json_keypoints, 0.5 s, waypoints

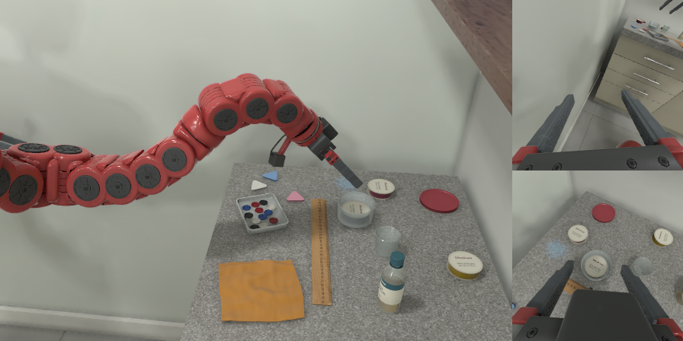R 666 -585 134, 52 -39 -76, -60 -80 0, 80. L 460 255 7, 55 -71 -44, -63 -70 34, 80. Camera -159 -925 696, 69 48 -54, 56 -83 0
{"right": {"points": [604.0, -538.5, 225.8, 696.3, -544.8, 134.5, 636.6, -625.0, 134.4]}, "left": {"points": [394.1, 340.1, 59.7, 428.2, 219.9, 23.6, 491.3, 289.7, -10.3]}}

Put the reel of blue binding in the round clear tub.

{"done": true}
